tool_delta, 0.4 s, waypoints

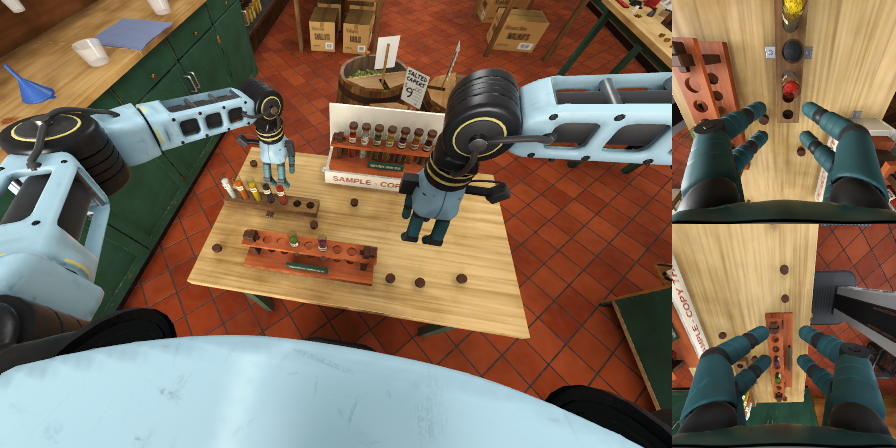R 147 375 217, 0 100 0, -17 0 -98, 30, tips 19 -23 131, 19 23 131, -19 23 131, -19 -23 131. L -150 512 458, 1 100 -1, 16 1 99, 36, tips 19 26 131, 19 -26 131, -19 -26 131, -19 26 131. Base. Head 9 59. Camera 687, 0 86 51, 100 0 0

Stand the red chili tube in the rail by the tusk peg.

R500500500500500500499t500500500i500500500m500499499r500500499 L508509552499501499500t500500500i500499500m500500500r500500500 B500500500 E501500
